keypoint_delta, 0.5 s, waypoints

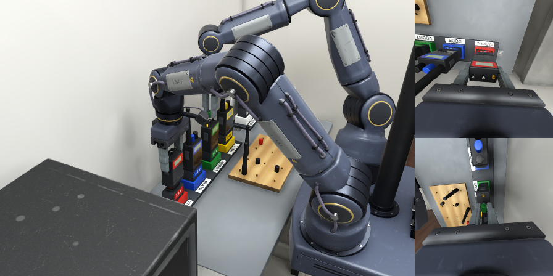R 11 565 1080, 0 100 0, -90 0 45, 13. L -90 600 877, 0 100 0, -44 0 -90, 59. Base. Camera 763, 0 52 86, 100 -1 0

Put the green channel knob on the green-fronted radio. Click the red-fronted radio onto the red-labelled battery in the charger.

R501513500487500505511500494 L499514500503500510495499492 B500500500
